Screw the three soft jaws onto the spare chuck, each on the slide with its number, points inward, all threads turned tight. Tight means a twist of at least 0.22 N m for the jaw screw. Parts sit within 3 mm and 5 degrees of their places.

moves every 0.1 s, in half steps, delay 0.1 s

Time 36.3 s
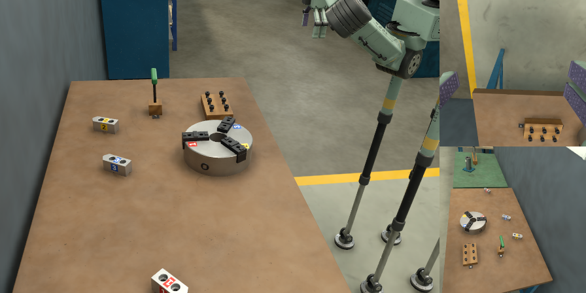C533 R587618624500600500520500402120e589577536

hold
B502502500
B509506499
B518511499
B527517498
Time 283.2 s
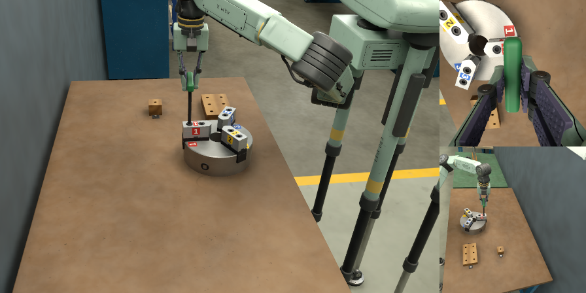C533 R485617504500600500400500492017e553577449

hold
R500502500502550501500e483532489
R502502499502598501500
R501502498500620500500
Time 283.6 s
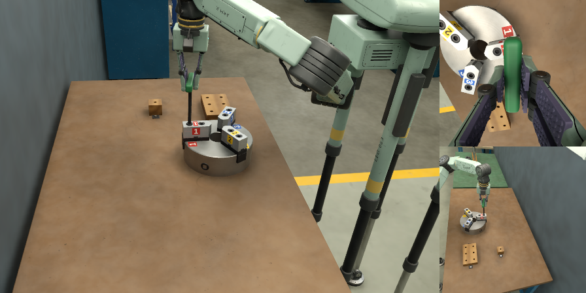C533 R485617504500600500401500514017e552579449

R501502498500622500500
R501502498500626500500e479532494
R501502498500624500500e499506498
R501502498500624500500e504496499
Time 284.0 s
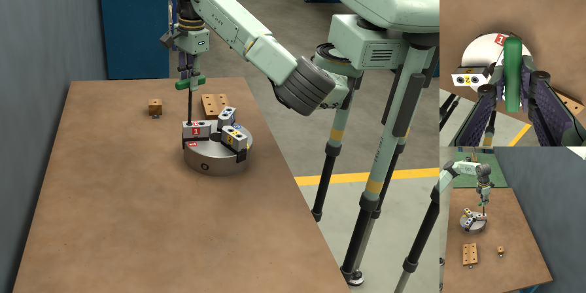C533 R485617504500600500448500585017e546589446

R499502498500622500500e500502500
R499502498500624500500e500500500
R499502498500624500500e502498501
R498502499500624500500e500500500
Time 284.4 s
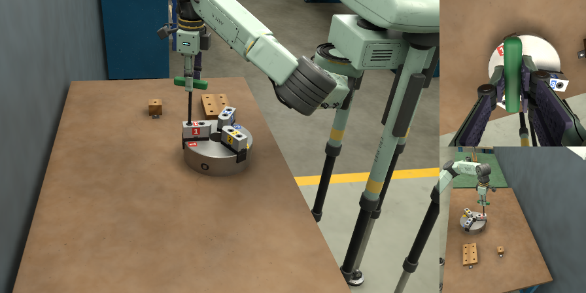C533 R485617504500600500533500594017e547588446

R496502499500622500500e500502500
R496502499500622500500e502496501
R496502499500624500500e500500500
R498502501500622500500e498502499
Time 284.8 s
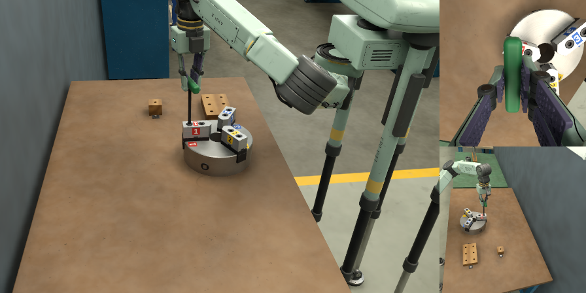C533 R485617503500600500594500535017e547588446

R498502501502624501500e502498501
R498502501502624501500e496506499
R498502501502622501500e496506499
R497502503500622500500e498500501
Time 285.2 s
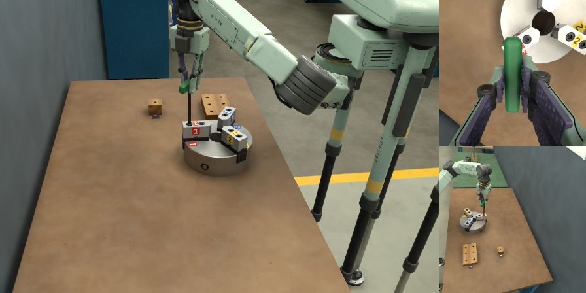C533 R485617503500600500586500449017e547588446

R499502504500622500500e500500500
R499502504499626502500e498502499
R499502502502624501500e504496499
R499502502502622501500e494510498
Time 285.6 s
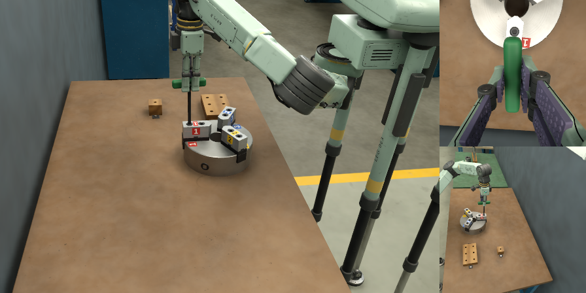C533 R485617504500600500515500401017e546588446

R499500504500612500500
R499494502500566500500
R500486500502506501500
R500486500501446502500
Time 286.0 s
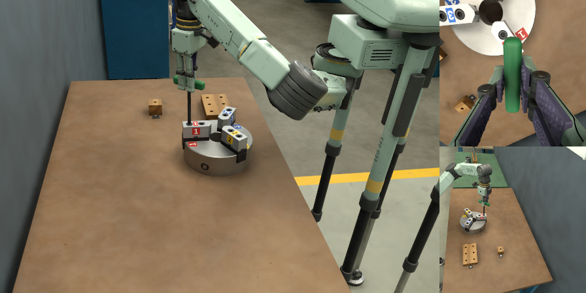C533 R484617504501600500456500410017e543591446

R500494500499404502500e529454507
R499500498500384500500
R499500496502382501500e529460507
R501498496502382501500
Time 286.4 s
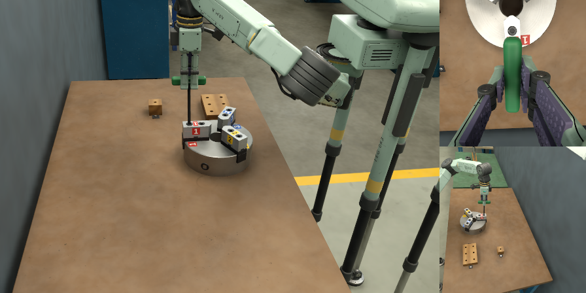C533 R484615504500600500521500402017e548584448

R502498499500382500500e515480505
R501498498500384500500e502498501
R500500500500384500500e500502500
R501500498500384500500e504496501
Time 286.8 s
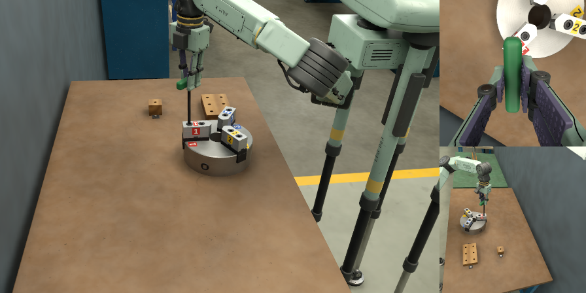C533 R484615504500600500587500451017e552580448

R502500499500382500500e501502498
R502500501500380500500e501504496
R502500501500384500500e504498499
R504500501500382500500e502498501
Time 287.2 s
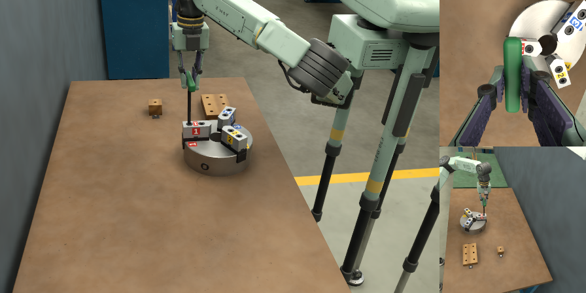C533 R485615503500600500595500532017e552580448

R504498501500382500500e501502498
R502500501500382500500e502498501
R501500502500380500500e502496501
R501500502500382500500e500500500
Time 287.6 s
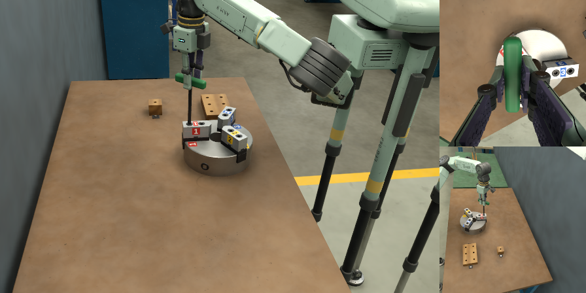C533 R485615503500600500538500593017e552579448

R501498502500384500500e502498501
R499500502500382500500e500502500
R499498502500380500500e496504499
R499500502500382500500e494508498
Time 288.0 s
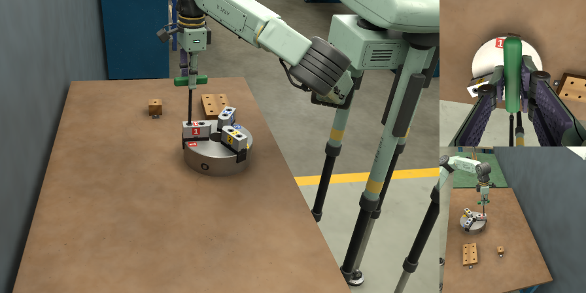C533 R486615504500600500456500590017e553579449

R499500502500384500500e499498502
R498500501500384500500e501494502
R498498501500388500500e501492502
R498500501500414500500e499498502
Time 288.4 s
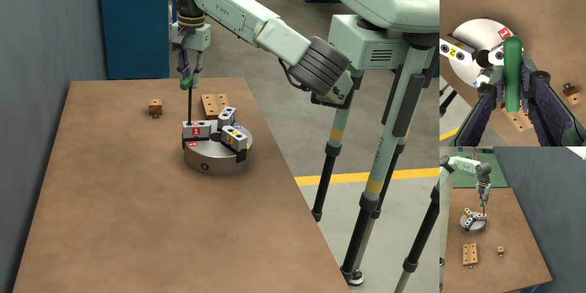C533 R485615504500600500404500528017e552579449

R500500500500442500500e492512498
R500506500500472500500
R500512500
R500512500
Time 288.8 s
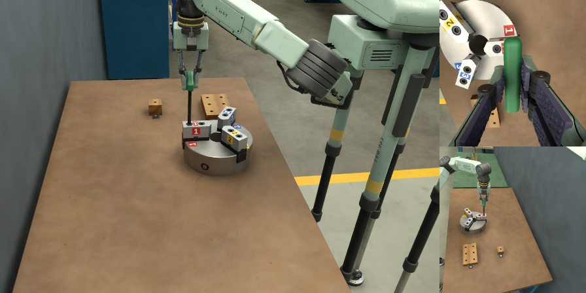C533 R485616504500600500400500491017e551580448

hold
hold
R500500500500550500500e484528491
R502500501500598500500
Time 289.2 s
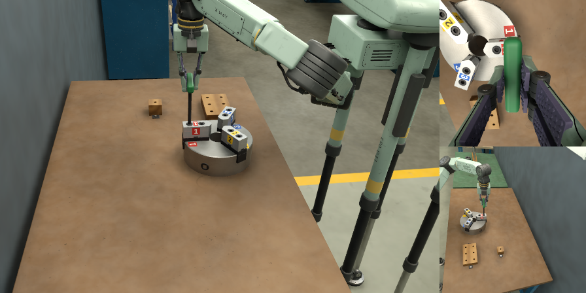C533 R485617504500600500400500494017e551580448

R501502498500620500500e474546488
R501502498502622501500e485530494
R501502498502622501500e499510496
R501502498500626500500e504498499
